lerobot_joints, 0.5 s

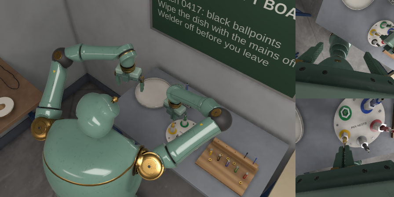R joints -52 137 51 114 127 -78 105, 440 -221 997, -1 0 -100, -39 -92 0, 4. L joints 129 11 -92 89 -98 117 -140, 412 -1 1201, 0 0 -100, 0 -100 0, 110. Torso joints 326. Base. Camera -318 -401 2166, 56 24 -79, 36 -93 -3
{"right_j1.pos": -51.6, "right_j2.pos": 136.9, "right_j3.pos": 50.5, "right_j4.pos": 114.0, "right_j5.pos": 127.5, "right_j6.pos": -78.3, "right_j7.pos": 105.2, "right_grip.pos": 4, "left_j1.pos": 129.3, "left_j2.pos": 11.3, "left_j3.pos": -91.7, "left_j4.pos": 89.2, "left_j5.pos": -97.8, "left_j6.pos": 116.6, "left_j7.pos": -140.2, "left_grip.pos": 100, "t1.pos": 326.3, "forward.pos": 0.0, "left.pos": 0.0, "turn_left.pos": 0.0}

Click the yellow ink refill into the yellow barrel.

{"right_j1.pos": -55.7, "right_j2.pos": 137.0, "right_j3.pos": 50.4, "right_j4.pos": 113.6, "right_j5.pos": 122.8, "right_j6.pos": -75.7, "right_j7.pos": 105.5, "right_grip.pos": 0, "left_j1.pos": 129.2, "left_j2.pos": 11.3, "left_j3.pos": -91.7, "left_j4.pos": 89.1, "left_j5.pos": -97.8, "left_j6.pos": 116.6, "left_j7.pos": -140.2, "left_grip.pos": 100, "t1.pos": 326.5, "forward.pos": -0.1, "left.pos": 0.0, "turn_left.pos": 0.0}
